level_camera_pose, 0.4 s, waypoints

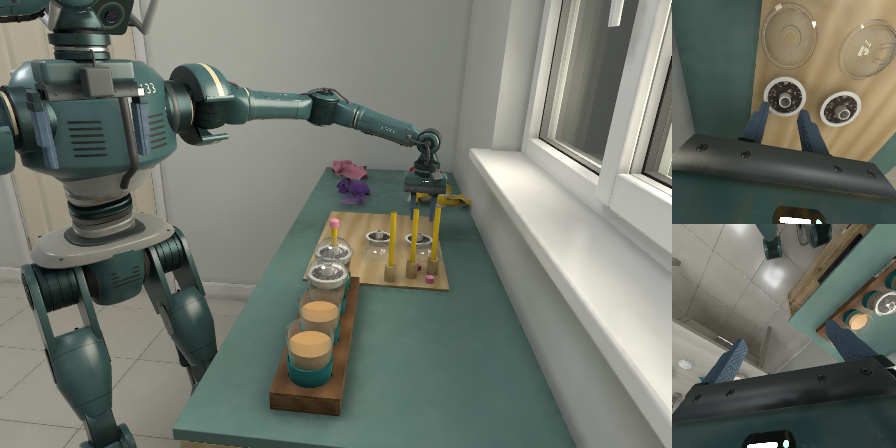R -325 139 625, 0 100 0, 70 0 72, 110. L 246 431 1195, -1 100 0, -99 -1 13, 40. Base. Camera 530, 1 36 93, 100 -1 0
R419535406500600500570500572110 L561608549499600500401499513040 B500500500

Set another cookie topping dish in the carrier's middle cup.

L561621550499600501401499513040
